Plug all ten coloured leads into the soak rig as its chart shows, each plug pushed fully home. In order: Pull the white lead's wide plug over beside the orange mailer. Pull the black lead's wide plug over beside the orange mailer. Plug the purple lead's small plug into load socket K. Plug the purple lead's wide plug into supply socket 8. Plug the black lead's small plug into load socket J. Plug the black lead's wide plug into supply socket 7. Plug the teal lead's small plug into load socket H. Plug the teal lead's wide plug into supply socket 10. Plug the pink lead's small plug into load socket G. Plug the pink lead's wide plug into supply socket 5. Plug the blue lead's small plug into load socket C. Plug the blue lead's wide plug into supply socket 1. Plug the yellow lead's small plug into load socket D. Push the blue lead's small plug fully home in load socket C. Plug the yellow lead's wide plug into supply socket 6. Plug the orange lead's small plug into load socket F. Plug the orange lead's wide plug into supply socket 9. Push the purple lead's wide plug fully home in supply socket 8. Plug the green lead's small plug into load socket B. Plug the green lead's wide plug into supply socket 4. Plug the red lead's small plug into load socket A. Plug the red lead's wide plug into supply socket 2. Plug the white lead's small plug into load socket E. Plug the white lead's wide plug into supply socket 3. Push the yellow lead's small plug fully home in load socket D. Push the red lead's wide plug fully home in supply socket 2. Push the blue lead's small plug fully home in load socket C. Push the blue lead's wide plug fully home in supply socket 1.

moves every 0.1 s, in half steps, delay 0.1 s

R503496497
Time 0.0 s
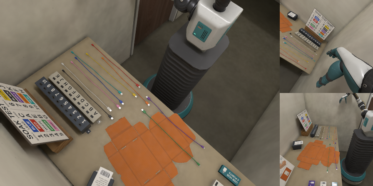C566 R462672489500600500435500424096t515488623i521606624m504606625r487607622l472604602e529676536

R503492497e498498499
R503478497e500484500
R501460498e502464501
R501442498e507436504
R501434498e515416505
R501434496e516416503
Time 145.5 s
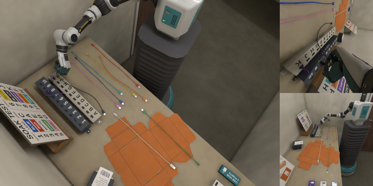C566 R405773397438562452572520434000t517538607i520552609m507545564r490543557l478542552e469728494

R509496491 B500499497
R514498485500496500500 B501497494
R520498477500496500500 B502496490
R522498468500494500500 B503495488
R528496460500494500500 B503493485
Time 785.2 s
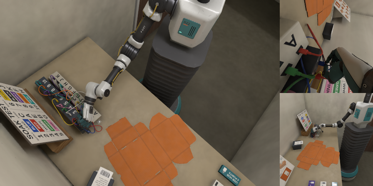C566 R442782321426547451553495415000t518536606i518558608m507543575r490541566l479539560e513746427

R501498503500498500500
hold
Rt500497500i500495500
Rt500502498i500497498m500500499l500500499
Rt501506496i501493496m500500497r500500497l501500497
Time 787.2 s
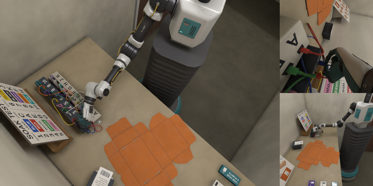C566 R442782321426545450553493416000t518539606i521553607m507545563r490542557l478541551e512746427

Rr500501499
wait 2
R506522506
R504516505
R505510503
R504504500
R504502500t500506496i499493496m500500502r500499502l500499501
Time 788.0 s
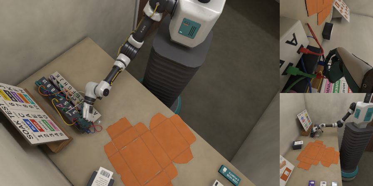C566 R442782321426546450553494416000t518539606i521553607m507545563r490543556l478542551e512746427

R504500500t500501499i498499499m500499506r500498507l501498506
R506498502t500497500i498504500m500497509r500498506l501498505
R508492503i499506501m500499506l500499504
R513486506t500497501r500500502l500500502
R515480510t501498501m499500502r500500502
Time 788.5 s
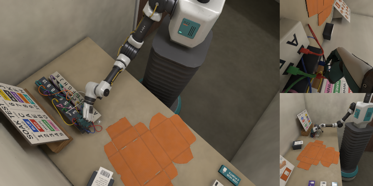C566 R442782322427547451553495416000t517537606i519556607m507542571r490541562l479539556e512746427

R522472514t500500501m499500502r500500502l500500502
R525464521t500494500i499505500m500500502r500500502
R526458533502502501500t500492500i499508500m500501502r500500502l500500502
R527456550502506501500
R531452567502510501500l501500501
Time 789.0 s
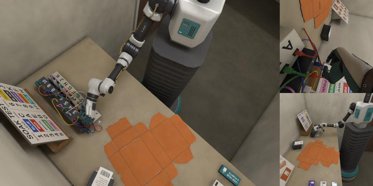C566 R447776325426547451553495415007t517531607i518563608m506543573r490541565l478539558e515749433

R531448581501514503500t500499500i500501500
R519452593502518504500
R504464602503524502500
R483482605504526500500
R471494605504526500500
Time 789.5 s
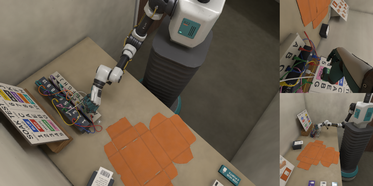C566 R451766345421547461543497410013t518527607i517567608m506544574r490541566l479539559e519753451

R465500603506526502500
R465498599505524503500
R470494592502522504500
R477490585501518506500
R486486574498514506500
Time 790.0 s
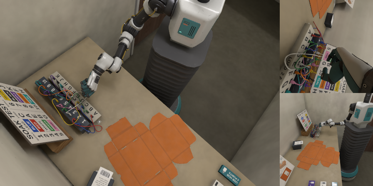C566 R443766369414547478525501403013t518527607i517567608m506544574r490541566l479539559e513747473

R495482563498510506500
R504482553497506505500
R513482544495502504500
R521484535494498501500
R525488528494496501500
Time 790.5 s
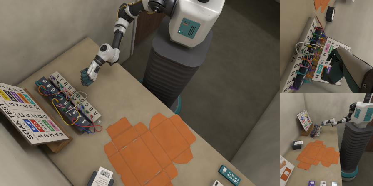C566 R442762385411543484518500402013t518527607i517567608m506544574r490541566l479539559e504735491

R521492516496496500500
hold
hold
hold
hold
hold
